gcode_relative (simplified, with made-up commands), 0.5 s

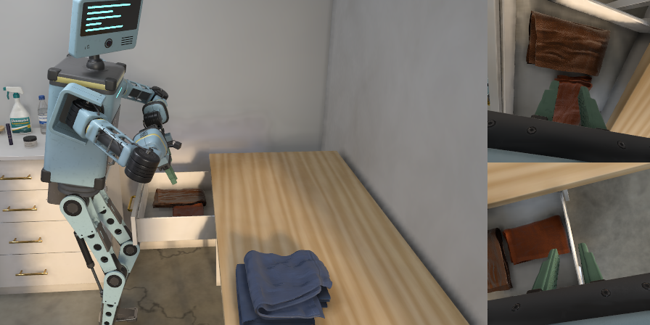R 332 -168 945, 40 -2 -92, 0 -100 2, 30. L 285 167 896, 25 0 -97, 97 1 25, 30. Base. Camera 417 -1988 1772, 10 92 -38, 99 -10 1

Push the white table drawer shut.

M100 (base) -32.2 -42.0 0.0
